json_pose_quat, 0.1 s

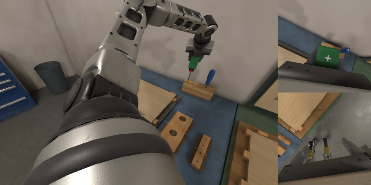R 369 -161 1049, 0 0 -100, 0 -100 0, 110. L 549 561 1059, 39 40 -83, 73 -69 0, 42. Base. Head 72 39. Camera 66 82 1305, 24 74 -63, 95 -31 0
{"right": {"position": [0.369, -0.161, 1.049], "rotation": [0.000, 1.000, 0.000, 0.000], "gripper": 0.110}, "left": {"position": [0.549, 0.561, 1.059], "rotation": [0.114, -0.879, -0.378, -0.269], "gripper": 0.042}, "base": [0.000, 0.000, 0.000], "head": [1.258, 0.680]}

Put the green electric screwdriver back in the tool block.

{"right": {"position": [0.369, -0.162, 1.049]}, "left": {"position": [0.597, 0.574, 1.060], "rotation": [0.104, -0.893, -0.337, -0.278], "gripper": 0.032}, "head": [1.256, 0.680]}
